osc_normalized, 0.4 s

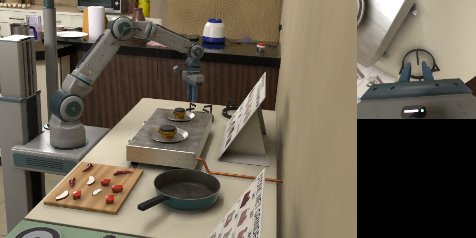R 502 372 111, 0 0 -100, -71 71 0, 28. Base. Camera 862 -1668 719, -19 93 -32, 98 22 4

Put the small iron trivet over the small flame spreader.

[0.001, 0.032, -0.031, -0.006, 0.006, 0.022, 0.49, 0.000, 0.000, 0.000]
